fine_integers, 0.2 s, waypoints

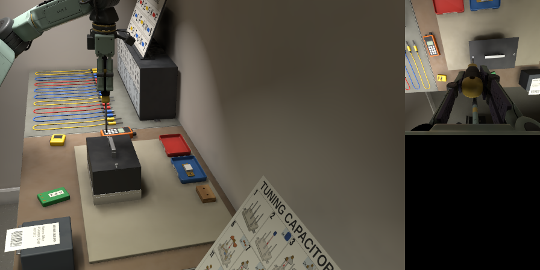R 604 123 304, -2 1 -100, -8 -100 -1, 31. Base. Camera 473 -1078 750, 31 84 -45, 95 -31 7
60354,12343,30432,-31297,1239,304,3078,0,0,0

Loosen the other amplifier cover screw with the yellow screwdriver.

60275,12330,30433,-31269,1803,389,2170,12,-3,-1
